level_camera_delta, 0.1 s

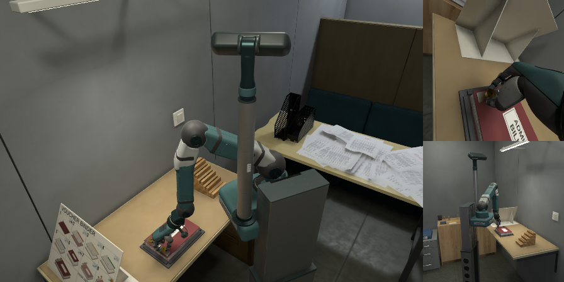R -255 1122 873, 0 100 -6, -100 0 -8, 9, tips 10 29 124, 18 60 125, 7 44 64. Base. Camera 1188, -2 54 84, 100 4 0

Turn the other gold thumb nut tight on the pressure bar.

R501501501500500500491t500503500i499497499m500500500
